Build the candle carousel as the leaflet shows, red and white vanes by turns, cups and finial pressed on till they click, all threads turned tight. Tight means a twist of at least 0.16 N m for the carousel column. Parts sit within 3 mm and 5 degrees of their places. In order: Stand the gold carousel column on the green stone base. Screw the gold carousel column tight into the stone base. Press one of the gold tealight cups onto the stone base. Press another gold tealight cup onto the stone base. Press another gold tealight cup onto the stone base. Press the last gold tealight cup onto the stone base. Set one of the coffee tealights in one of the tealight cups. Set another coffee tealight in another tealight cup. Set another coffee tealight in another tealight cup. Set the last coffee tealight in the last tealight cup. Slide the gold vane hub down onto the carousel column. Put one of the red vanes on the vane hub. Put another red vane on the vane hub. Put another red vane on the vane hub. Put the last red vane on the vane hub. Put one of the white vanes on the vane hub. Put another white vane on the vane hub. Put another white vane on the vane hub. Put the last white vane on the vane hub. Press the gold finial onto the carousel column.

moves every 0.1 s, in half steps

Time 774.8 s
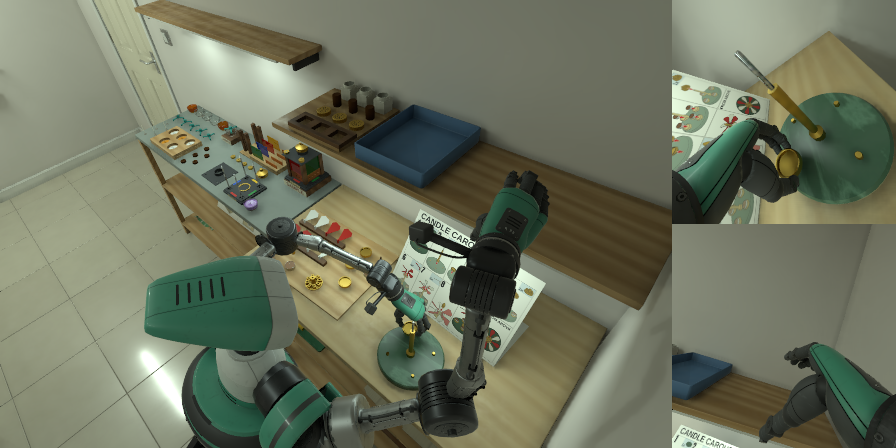C544 R556611371518564575558431544096t515488623i521606624m504606625r487607622l472604602e534682320 L534767407501600501413500549039t515480624i524427625m506426625r490458556l478458551e440714463

hold
L500500500
hold
hold
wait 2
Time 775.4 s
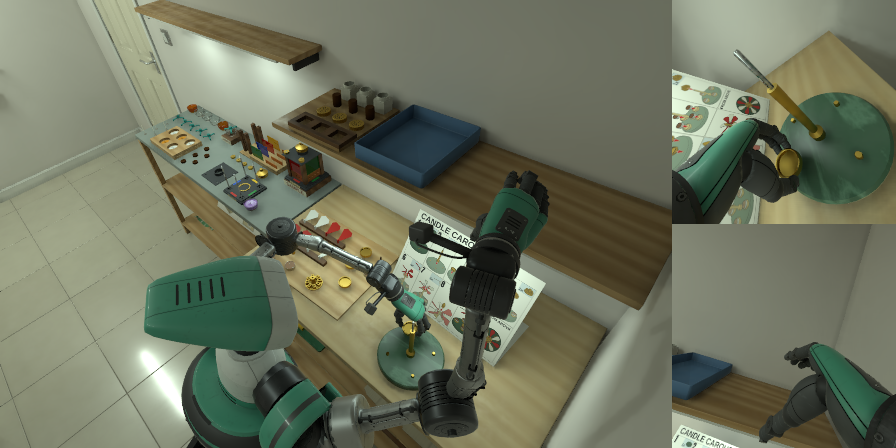C544 R556611371518564575558431544096t515488623i521606624m504606625r487607622l472604602e534682320 L534767407501600501413501549039t515480624i524427625m506426625r490458556l478458551e440714463

L497502500501500502500
L496506498503500503500
L496508498
L499506498
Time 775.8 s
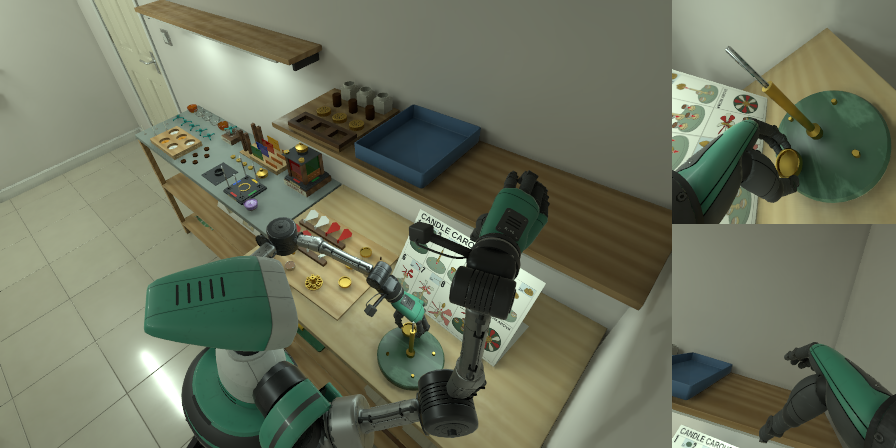C544 R557611371518563575558431544096t515488623i521606624m504606625r487607622l472604602e534682320 L533768407500600502413499549039t515480624i524427625m506426625r490458556l478458551e441714463

L500508500
L500508500
L497508500
hold
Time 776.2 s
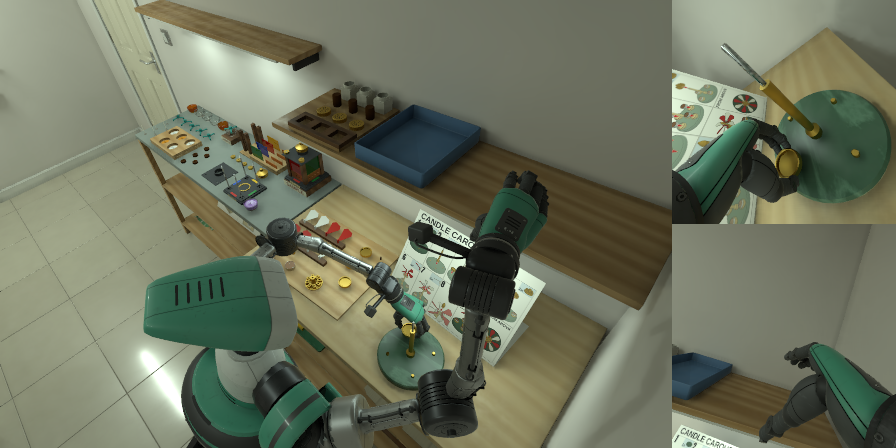C544 R556611371518563575558431544096t515488623i521606624m504606625r487607622l472604602e534682320 L533769407500600502413499549039t515480624i524427625m506426625r490458556l478458551e441714463

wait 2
L500504500t501491499i499504500m500504499
Lt500500501i500501500m500501500
L498500501t500501500i500499500m500499500
L498496501t500501500i500498500m500498500
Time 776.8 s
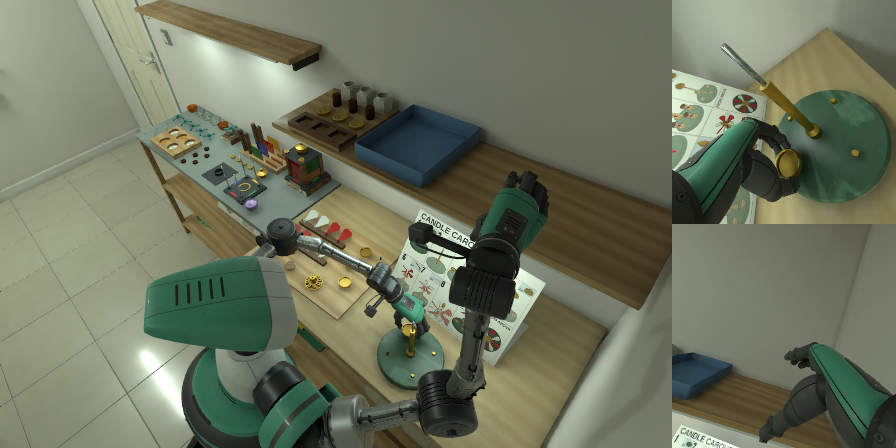C544 R556611371518563575558431544096t515488623i521606624m504606625r487607622l472604602e534682320 L533769407500600502413499549041t515482625i524426626m506426625r490458556l478458551e441714463

L498482501t500501499i500498500m500498500
L500468500i500498500m500498500
L500474500t500501500
Lr500502503l500501501
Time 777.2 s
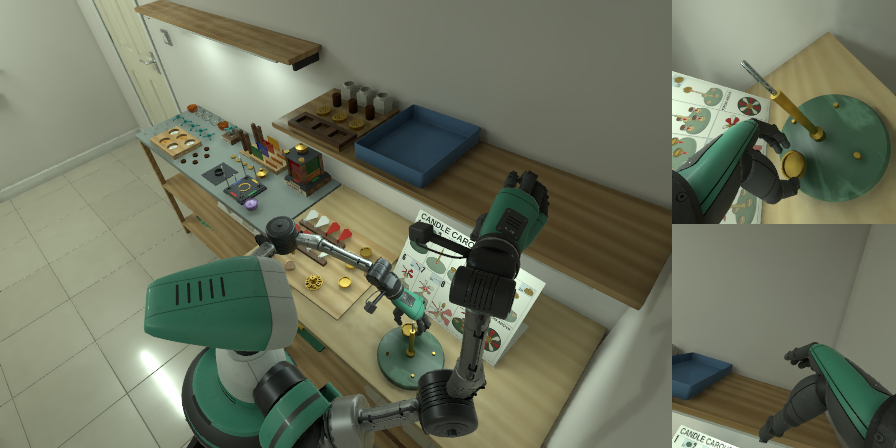C544 R556611371518563575558431544096t515488623i521606624m504606625r487607622l472604602e534682320 L533764407500600502413499549045t515483624i524423626m506423625r490458556l478458551e441713463

Lr500502506l501502505
Lr500500505l500501504
Lt500497500i500503500m500503500r500500507l501501507
L499498498t500491500i500509500m500509500
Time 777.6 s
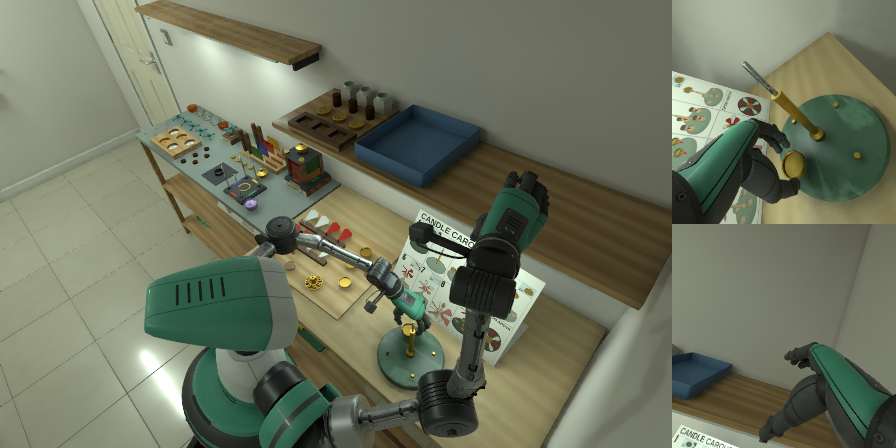C544 R556611371518564575558431544096t515488623i521606624m504606625r487607622l472604602e534682320 L533764407500600502413499549045t515483625i524423626m506423625r490459562l478460556e441713463

Lt500487500i500513500m500512500
L500498500t500488500i500513500m500513500
Lt500489500i499513500m500513500
Li499506500m500506500
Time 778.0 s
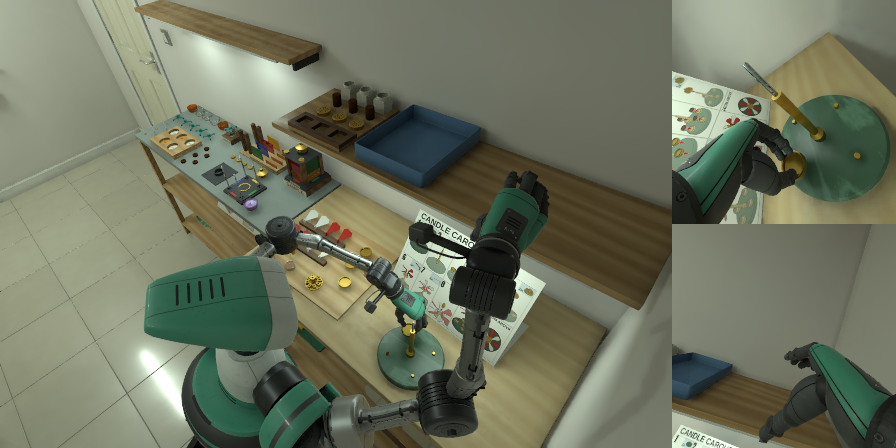C544 R556611371518563575558431544096t515488623i521606624m504606625r487607622l472604602e534682320 L533764407500600502413499549016t515469625i524439626m506438626r490460566l479461559e441713463

Li500505500m500505500
Lt500499499i500502499m500502499
Lt500492497i499506498m500506498r500500499l500500499
Lt500498500i500501500m500501500r500500501l500500501
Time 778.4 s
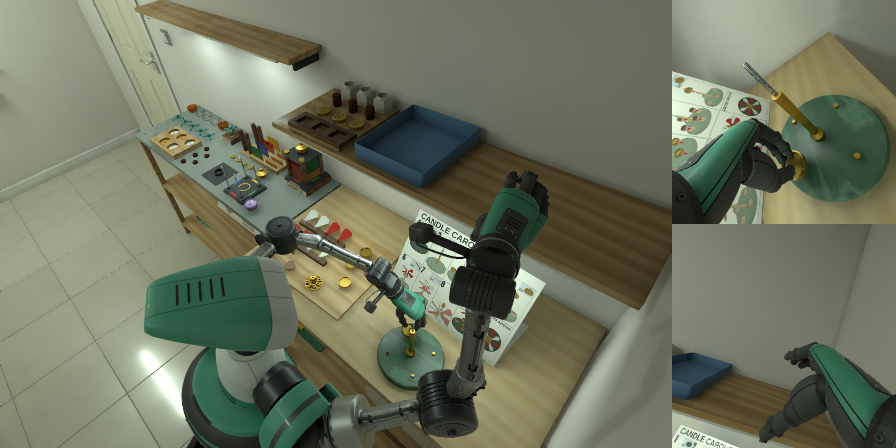C544 R556611371518563575558431544096t515488623i521606624m504606625r487607622l472604602e534682320 L533764407500600502413499549005t515464624i523445625m506444625r490460566l479461559e441713463

Lt500494499i500503500m500503499r500500499l500501500
Lt501488496i499506498m500505497r500500497l500500498
L500498500t500501500i500498500m500499500r500500501l501500500
Lt500505502r500500501l500500501
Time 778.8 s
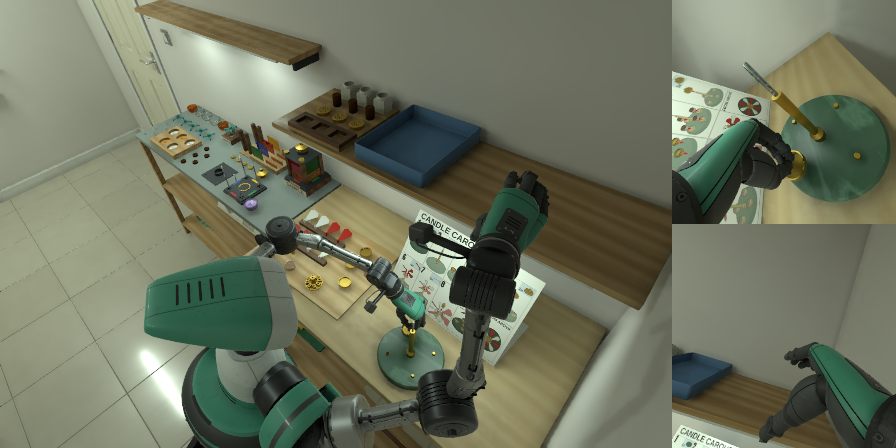C544 R556611371518563575558431544096t515488623i521606624m504606625r487607622l472604602e534682320 L533764407500600502413499549000t515457622i523447624m506447623r490460564l479461558e441713463

Lm500496502r500500502
Lt500503501
L502498499
hold
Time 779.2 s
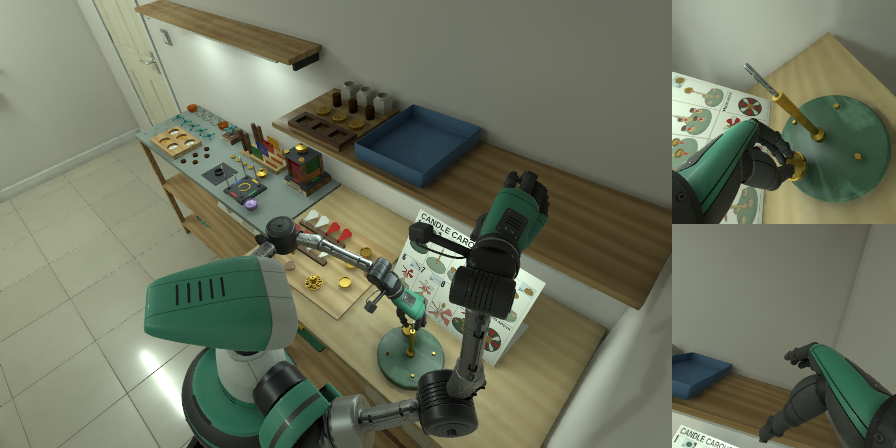C544 R556611371518563575558431544096t515488623i521606624m504606625r487607622l472604602e534682320 L533764407500600502413499549005t515463624i524443625m506444625r490460566l479461560e441713463

hold
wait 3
L497504500
L494510500
L494514500
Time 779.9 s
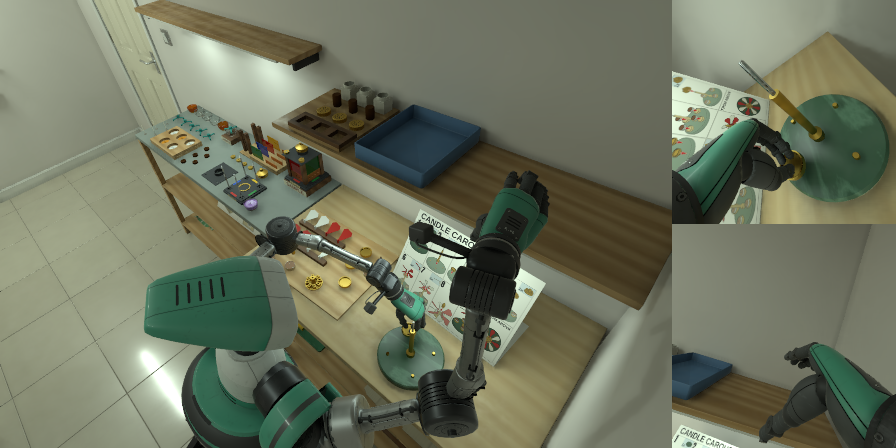C544 R556611371518563575558431544096t515488623i521606624m504606625r487607622l472604602e534682320 L533765407500600502413499549005t515463624i524443625m506444625r490460566l479461560e441713463

L497514500
L500514500
L500514500
L500514500e502498499
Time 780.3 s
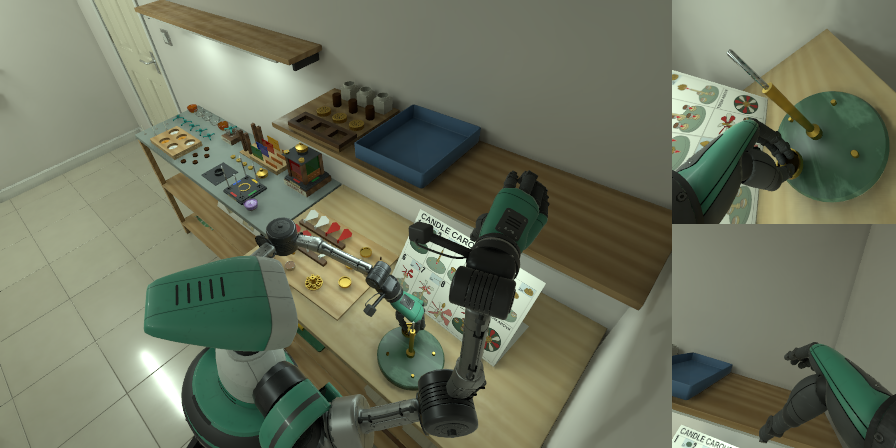C544 R556611371518563575558431544096t515488623i521606624m504606625r487607622l472604602e534682320 L533767407500600502413499549005t515463624i523444625m506444625r490460566l479461560e440714463

L500518500
L500526500
L500532500t499499500
L501536502
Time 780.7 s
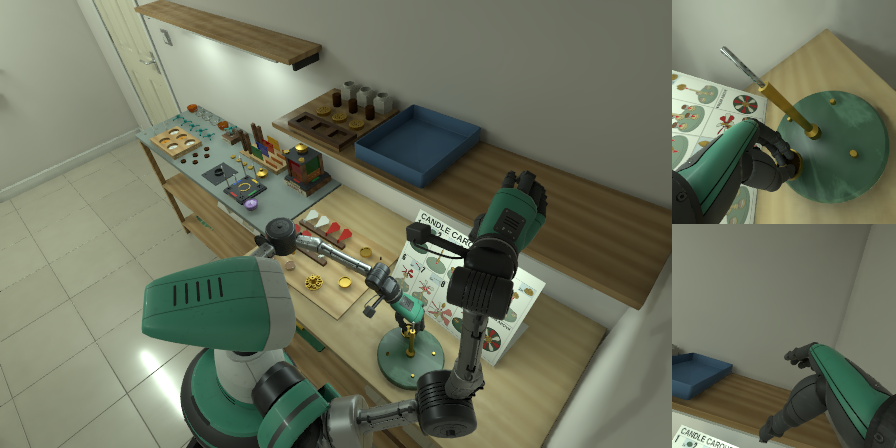C544 R556611371518563575558431544096t515488623i521606624m504606625r487607622l472604602e534682320 L533769407501600502413500549004t515464624i523445625m506446624r490460566l479461560e441714463

L500540503i501499501m500497502
Lm500497502
Lm500499501
hold
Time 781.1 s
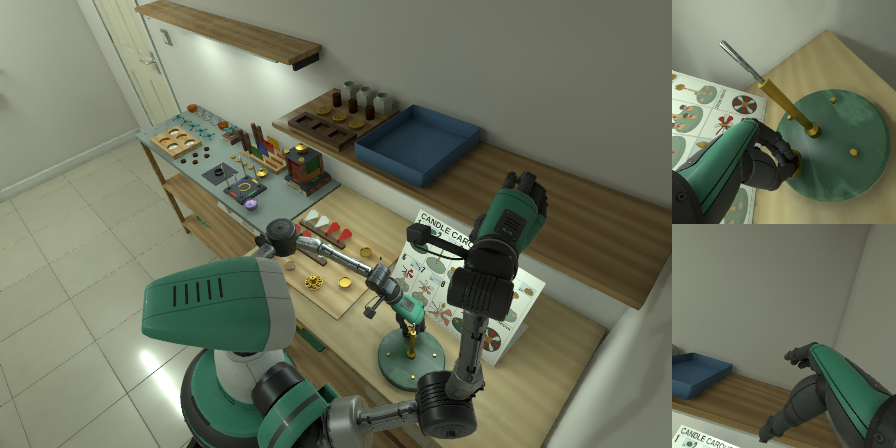C544 R556611371518563575558431544096t515488623i521606624m504606625r487607622l472604602e534682319 L533769406501600501413501549004t515462624i524444625m506443626r490460566l479461560e441715463

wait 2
Lm500500499
hold
Lt498501501i500499500
L497528508t498506501i500494500m500495500
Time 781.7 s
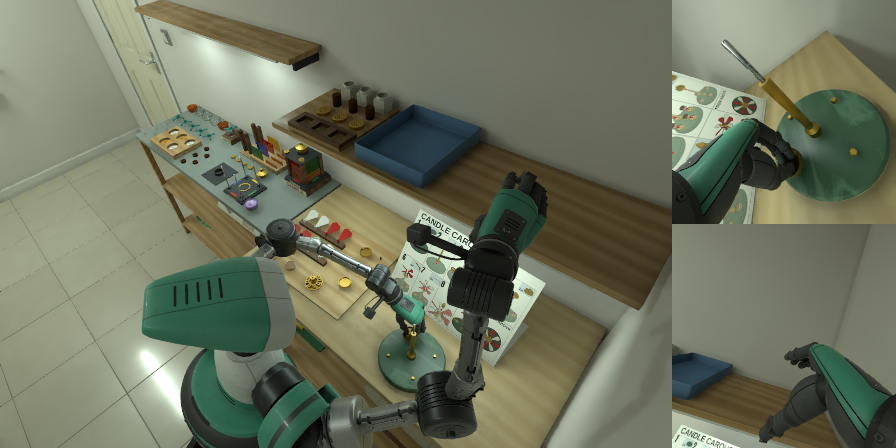C544 R556611370518563575558431544096t515488623i521606624m504606625r487607622l472604602e534682319 L533769405502600501413501549003t516461624i524443626m506443625r490460566l479461560e441715463

L500508506t498514501i499488500m500490501
L501488502t498524500i499481499m500485500
L501476502t498533500i499474499m500481501
L497472505t499536499i499473498m500478501
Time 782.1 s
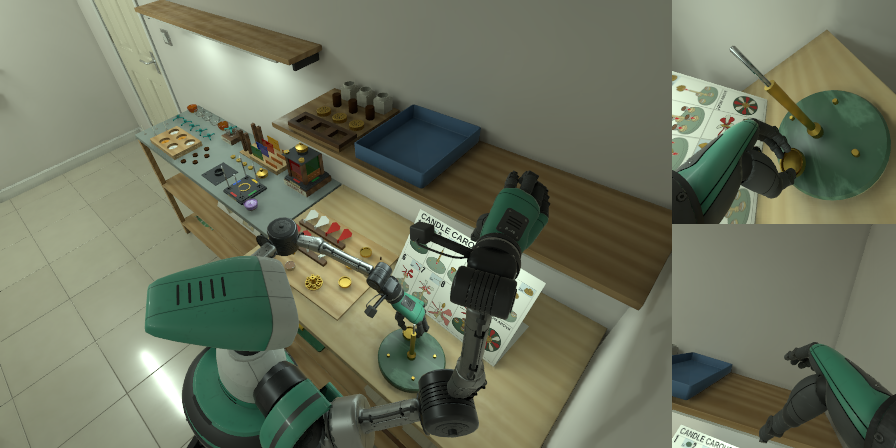C544 R557611371518564575558432544096t515488623i521606624m504606625r487607622l472604602e534682320 L533767406500600502413499549036t514478624i523425625m506429625r490460566l479461560e441714463

L488476513t500514500i500489500m500490500
L474484531t501498500i501503501m500498500
L455492558t501491501i501508502e444494536
L438496581500502503500e422498545
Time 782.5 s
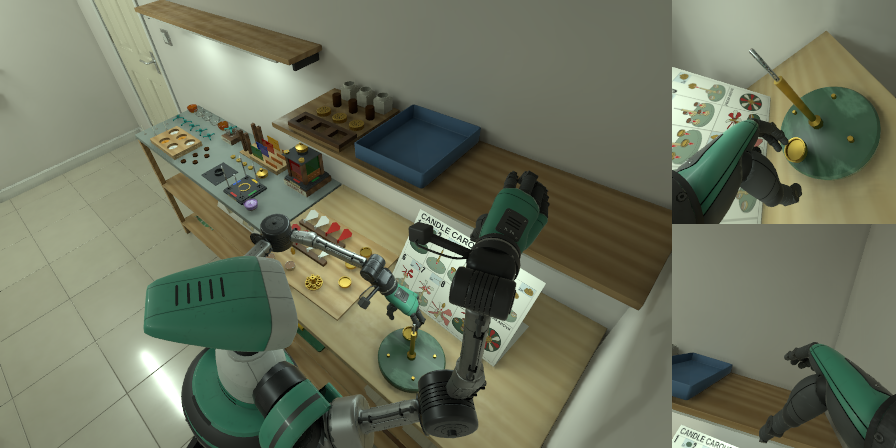C544 R557611371518563575558431544096t515488623i521606624m504606625r487607622l472604602e534682320 L528763413500600502413499549056t515489624i524418625m506420625r490460566l479461560e434712468

L426494592i500503500e408502547
L420494594t500498500e402506541
L418494594498500501500i500501500e396506533
L415492594e394504524
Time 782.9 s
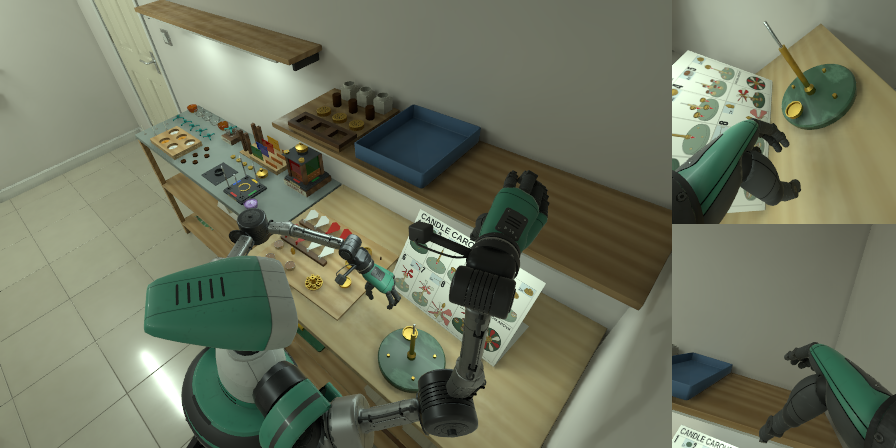C544 R556611371518563575558431544096t515488623i521606624m504606625r487607622l472604602e534682320 L512762433500600502413499550051t515486624i524421625m506420625r490460566l479461560e413713476

L413494592500498503500e394504516
L416494590500498503500e405504507
L421496583e409504500
L433500572e427504495
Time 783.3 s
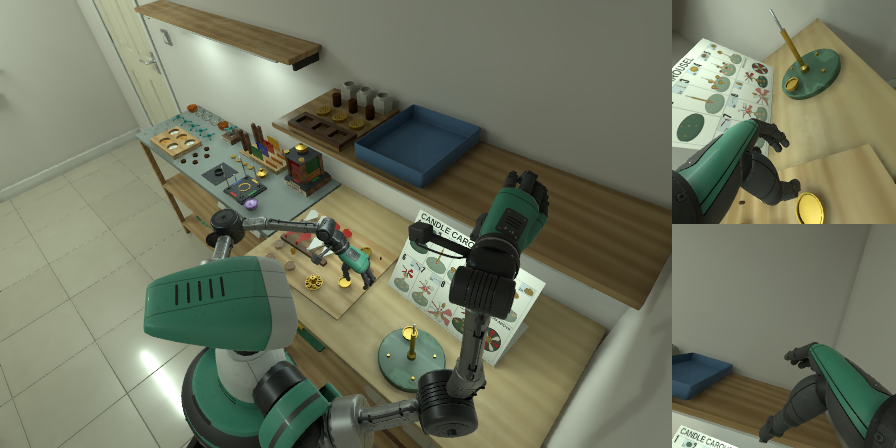C544 R556611371518563575558431544096t515488623i521606624m504606625r487607622l472604602e534682320 L494761452499600501413499549050t515486624i524421625m506420625r490460566l479461560e392714478

L450502555
L468506536
L485516516
L495520504
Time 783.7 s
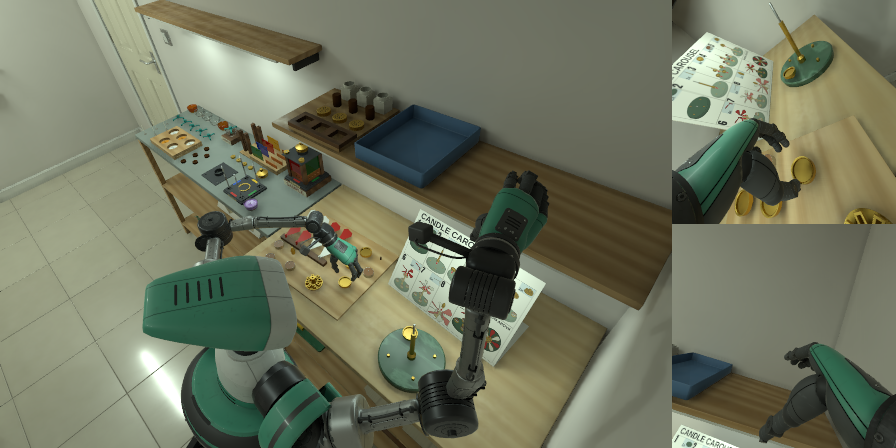C544 R556611371518563575558431544096t515488623i521606624m504606625r487607622l472604602e534682319 L486762460499600501413498549050t515486624i524421625m506420625r490460566l479461560e383715477

L500512500
hold
L500500500500498500500
hold
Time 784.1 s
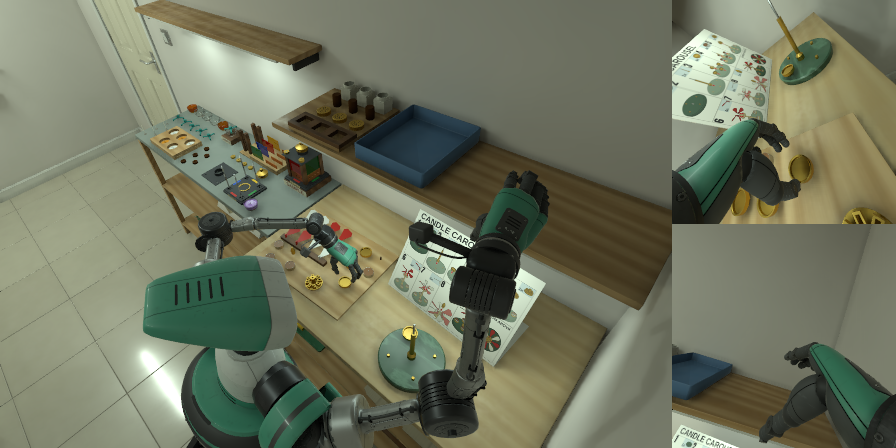C544 R556611371518563575558431544096t515488623i521606624m504606625r487607622l472604602e534682319 L486764460499600501413498549050t515486624i524421625m506420625r490460566l479461560e383715477

hold
hold
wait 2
L497508500499502498500
L494518500
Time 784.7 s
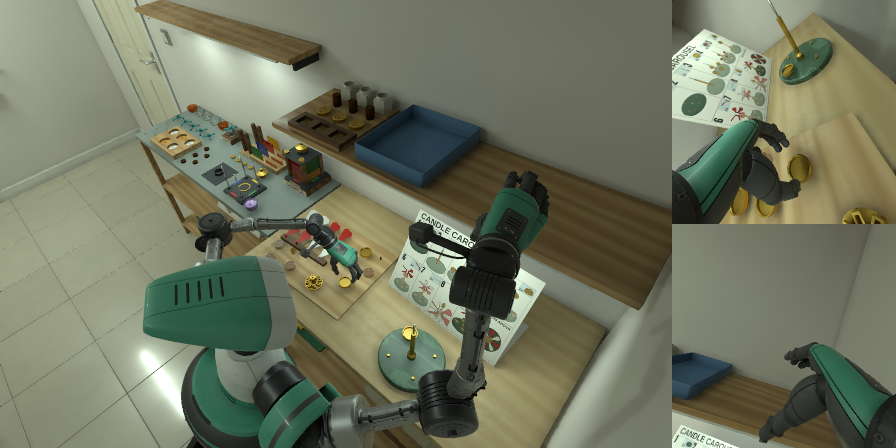C544 R556611371518563575558431544096t515488623i521606624m504606625r487607622l472604602e534682319 L486765460499600501413499549050t515486624i524421625m506420625r490460566l479461560e383716477

L494528500499500498500
L494530500499500498500
L497528500
L499524498
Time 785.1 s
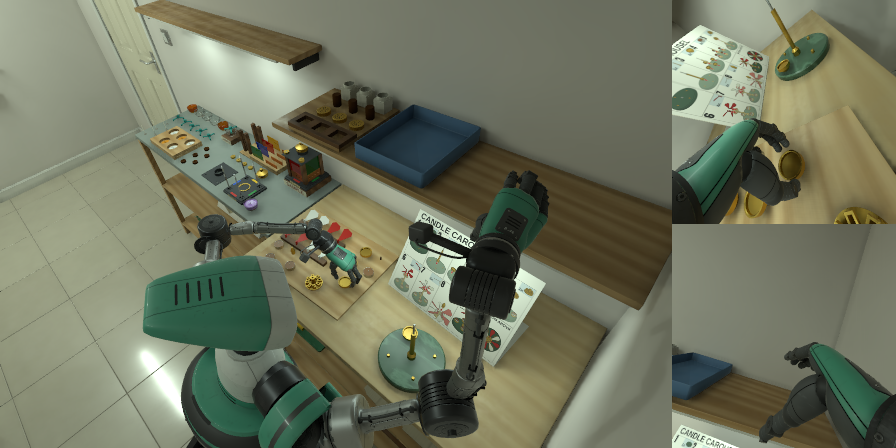C544 R556611371518563575558431544096t515488623i521606624m504606625r487607622l472604602e534682319 L485771460500600500413500549050t515486624i524421625m506420625r490460566l479461560e382718477

L500514500
hold
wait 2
Lt500495500i500505500m500505500
hold
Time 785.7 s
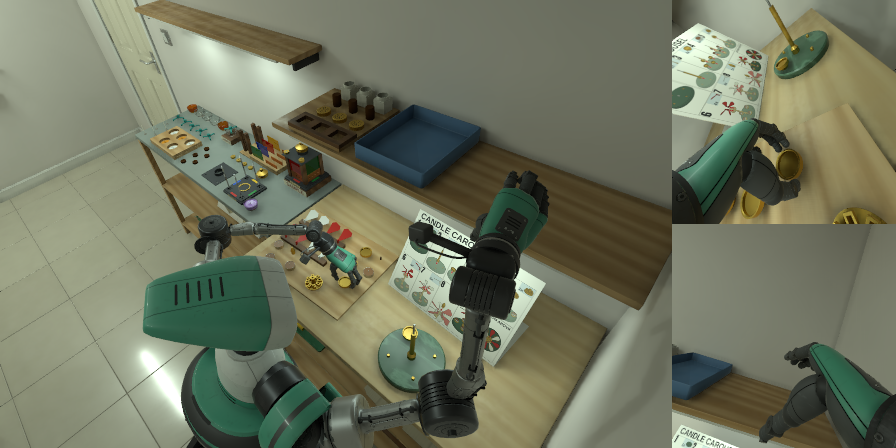C544 R556611371518563575558431544096t515488623i521606624m504606625r487607622l472604602e534682319 L485773460500600500413500549048t515485624i524422625m506421625r490460566l479461560e382718477

Li500505500m500505500
Lt500501500i500505500m500505500
Li500499500m500505500
Lt500497500i500501500m500501500
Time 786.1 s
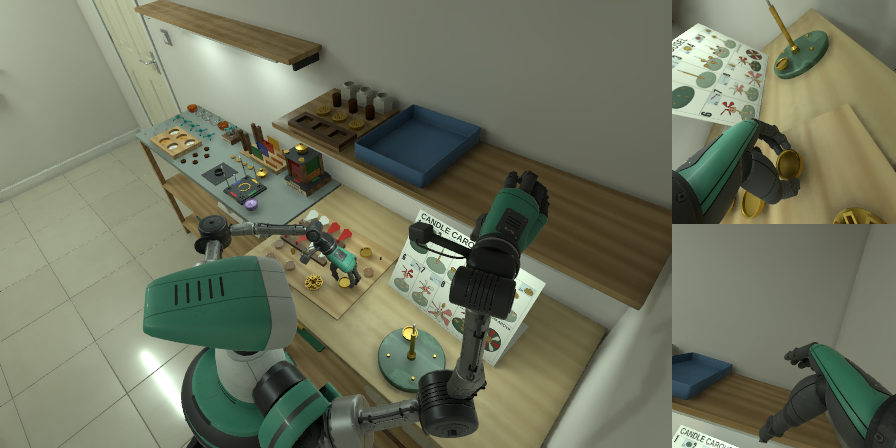C544 R556611371518563575558431544096t515488623i521606624m504606625r487607622l472604602e534682319 L485773460500600500413500549043t515484624i524426625m506427626r490460566l479461560e382718477

Lt501487498i500504499m500502498r500500498l500499498
Lt501481497i499508499m500505498r500500497l501500497
Lt501482497m500507498l501499497
Lt501483497i499510498m500509498r500500497l501499497
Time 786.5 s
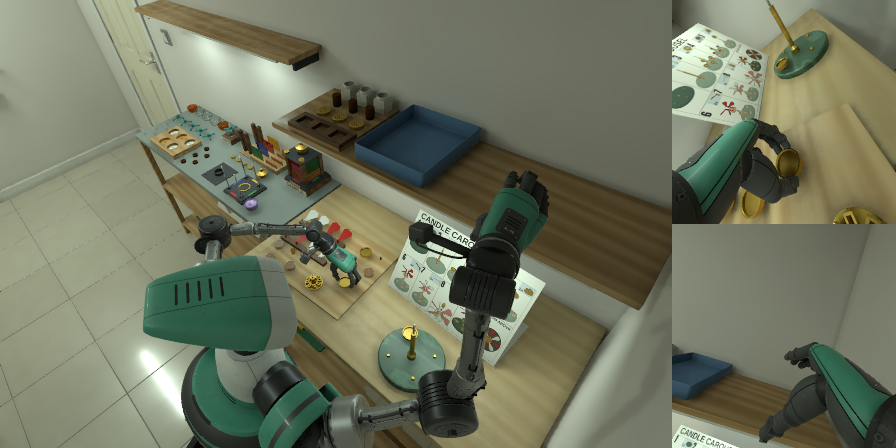C544 R556611371518563575558431544096t515488623i521606624m504606625r487607622l472604602e534682319 L485773460500600500413500549039t515480624i524426626m506426625r490460563l479461557e382718477

Lr500500497
Ll500500498
Lr500500497l500500498
L500490500
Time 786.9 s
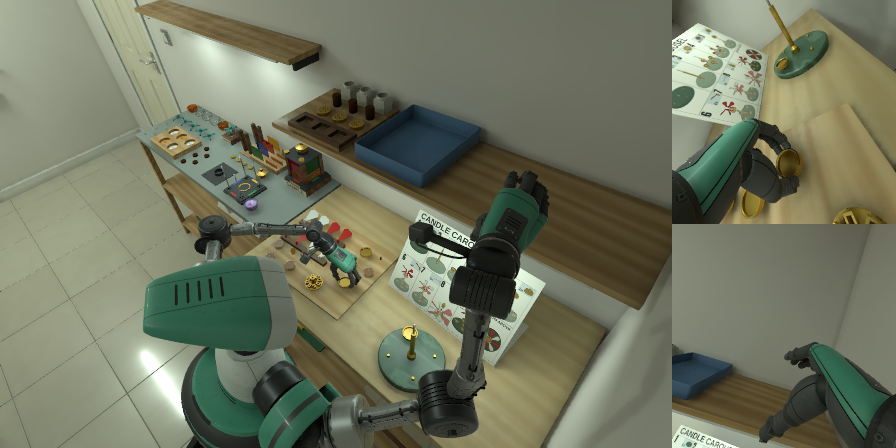C544 R556611371518563575558431544096t515488623i521606624m504606625r487607622l472604602e534682319 L485773460500600500413500549039t515481624i524427625m506427625r490460560l479460554e382718477

L500474500r500499497l500499498
L505470490
L513480472500502500500
L523488445500504500500r499499498l500499498e529492506
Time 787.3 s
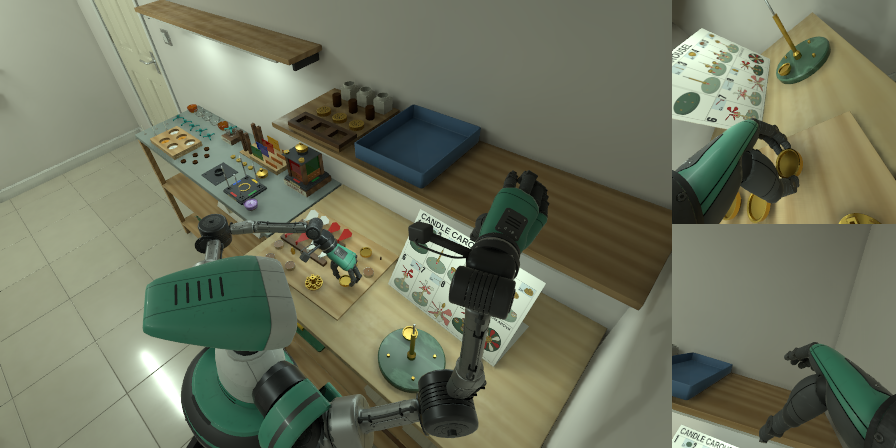C544 R556611371518563575558431544096t515488623i521606624m504606625r487607622l472604602e534682319 L486768458500600500413500549039t515481624i524427625m506427625r490459558l479459552e383717477

L537492414500508500500e552490508
L545490394501512502500
L547486384500514500500r500498499
L544486381500510500500
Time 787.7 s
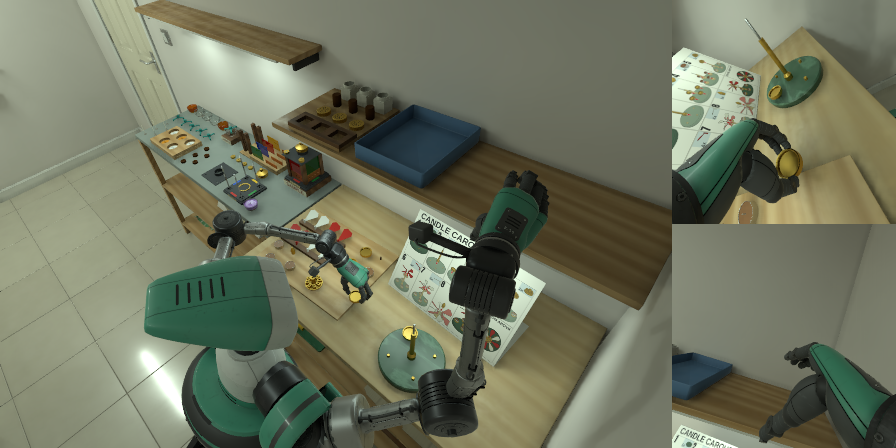C544 R556611371518564575558431544096t515488623i521606624m504606625r487607622l472604602e534682320 L495766437499600500417499556039t515481624i524427625m506427625r490458556l478458551e397716478

L544484384e587484493
L547484384502496499500
L550488384502490499500
L550492387500488500500
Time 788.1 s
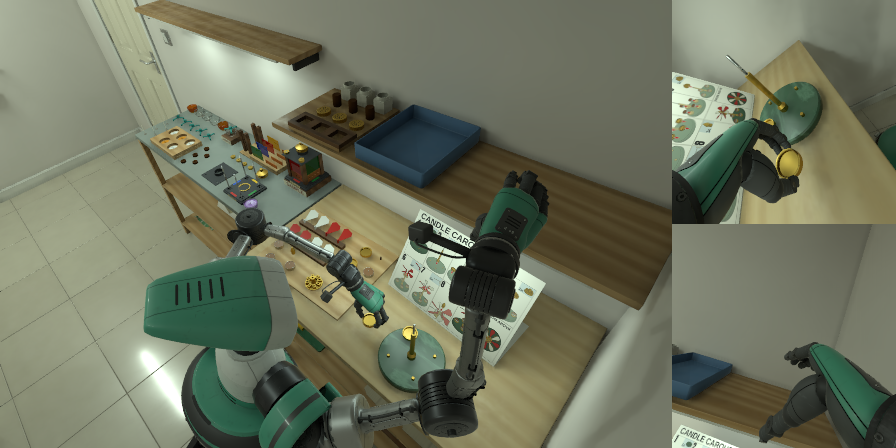C544 R556611371518564575558431544096t515488623i521606624m504606625r487607622l472604602e534682320 L505763412499600502416498555039t515481624i524427625m506427625r490457556l478458551e418712475

L548496397500488500500e596484461
L541500413499490498500e579486460
L531502435
L519508462
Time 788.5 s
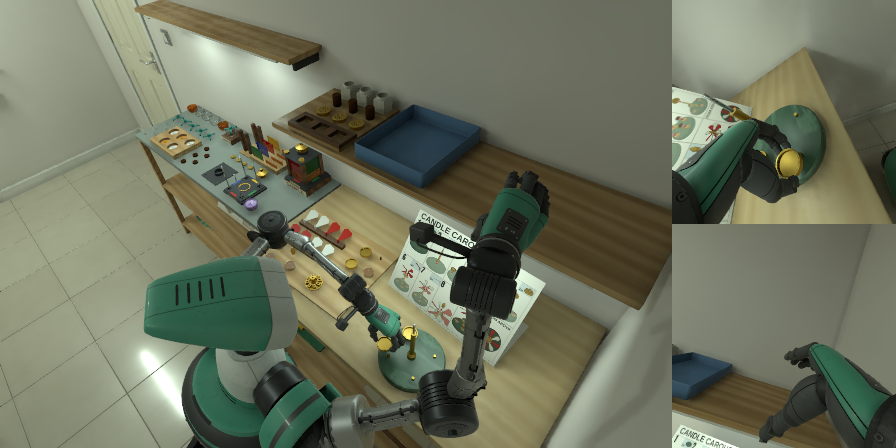C544 R557611371518563575558431544096t515488623i521606624m504606625r487607622l472604602e534682319 L514763393498600501413498549039t515481624i524427625m506427625r490457556l478458551e435710467

L508520485
L502518499
hold
hold
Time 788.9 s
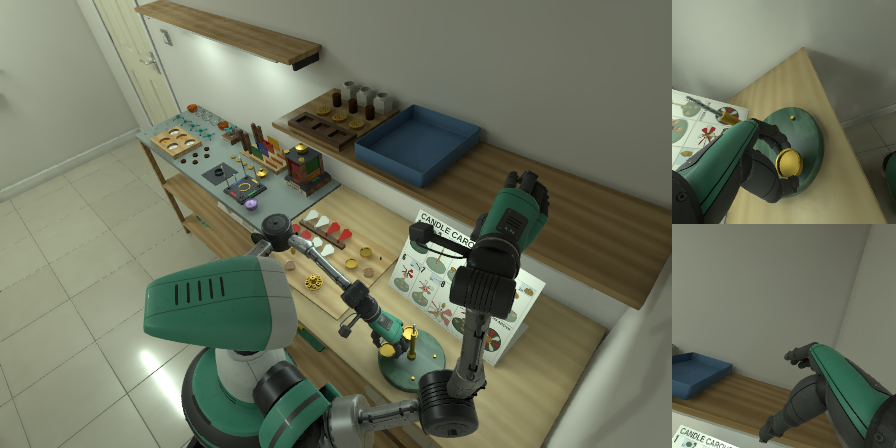C544 R557611371518564575558431544096t515488623i521606624m504606625r487607622l472604602e534682319 L515766391499600501413498549039t515481624i524427625m506427625r490457556l478458551e437712466

L500500500
hold
hold
hold
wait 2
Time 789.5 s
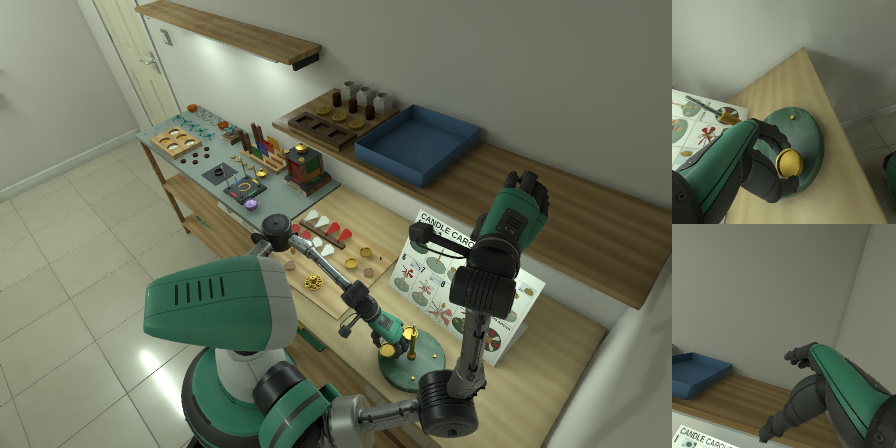C544 R556611371518563575558431544096t515488623i521606624m504606625r487607622l472604602e534682319 L515767391499600501413499549039t515481624i524427625m506427625r490457556l478458551e437712466

L502502496503500500500
L503504492
L503506492
L502508496
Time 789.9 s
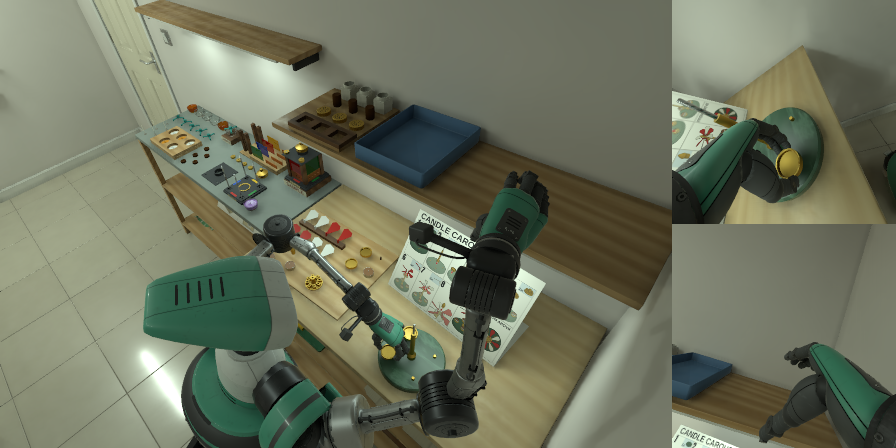C544 R557611371518563575558431544096t515488623i521606624m504606625r487607622l472604602e534682319 L515768390499600502413498549039t515481624i524427625m506427625r490457556l478458551e438712465

L500508500
L498506501
L498506501
hold
hold
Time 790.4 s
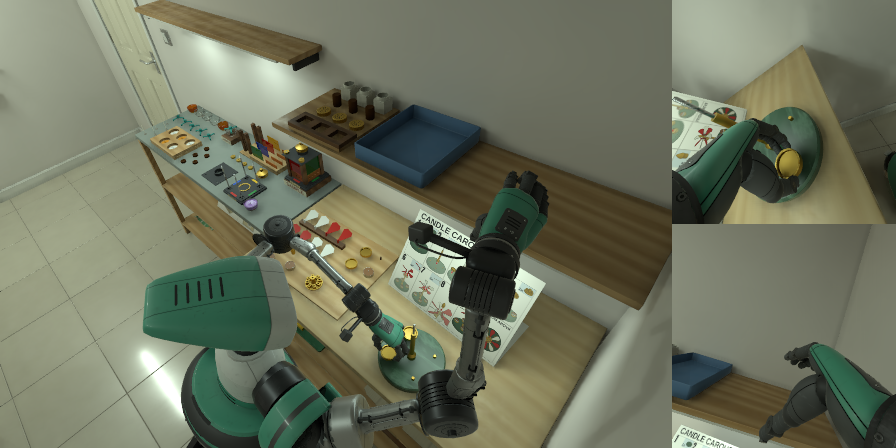C544 R556611371518563575558431544096t515488623i521606624m504606625r487607622l472604602e534682319 L515768390499600502413498549039t515481624i524427625m506427625r490457556l478458551e439713465

Lt501487498i499507499m500506499
L500502500t500496500i499502500m500502500
L500500500t500501500i500499500m500499500
L500494500t500501500i500499500m500499500
L498480501t500501500i500498500m500498500
L499468498t500501500i500498500m500498500
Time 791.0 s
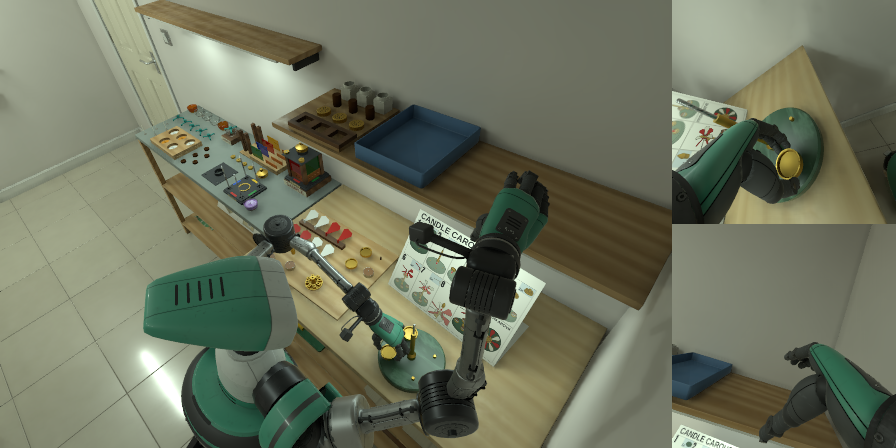C544 R557611371518563575558431544096t515488623i521606624m504606625r487607622l472604602e534682319 L515767390499600502413498549043t515483624i524425625m506425625r490457556l478458551e439712465

L499476498t500501500
L499490498r500502502l500501502
Lm500499500r500501504l500501503
Lr500502507l501502506
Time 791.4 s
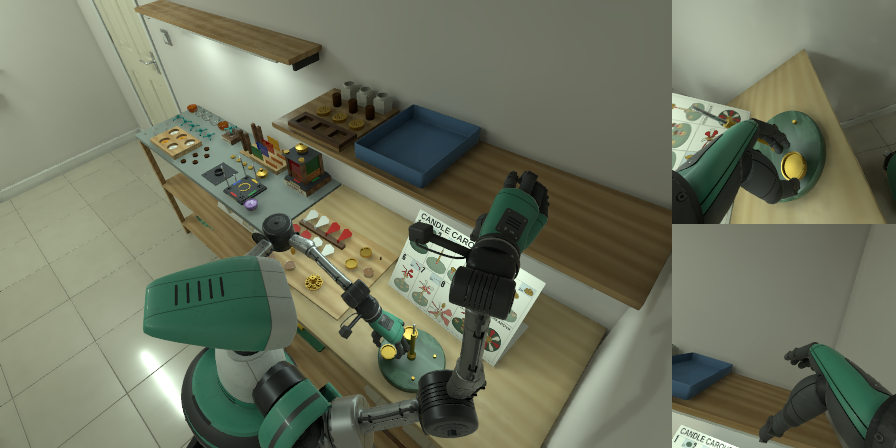C544 R556611371518563575558431544096t515488623i521606624m504606625r487607622l472604602e534682319 L515764389499600502413498549045t515484624i524423625m506423625r490458558l478459552e438711465

Lt500496500i499503500m500503500r500502509l501502507
Lt500491500i499509500m500509500
Lt500488500i500512500m500512500
Lt500488500i500512500m500513500
